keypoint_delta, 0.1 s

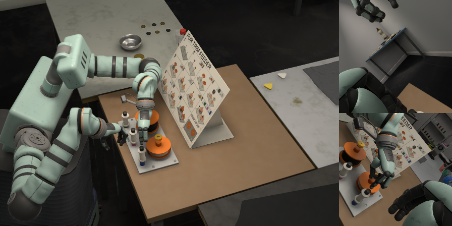R -179 1197 1138, 2 100 2, 81 -3 58, 32, tips 13 17 105, 18 61 105, 3 61 105. L -96 1308 1254, -4 95 -30, -11 29 95, 0, tips 18 -37 68, 14 -41 105, 5 -37 62. Base. Camera 1428, 0 68 73, 100 0 0

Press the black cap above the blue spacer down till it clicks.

R500500500496500497504500503t500499500i500501500 L500507501t499500499i500501500m500500500 B500500500
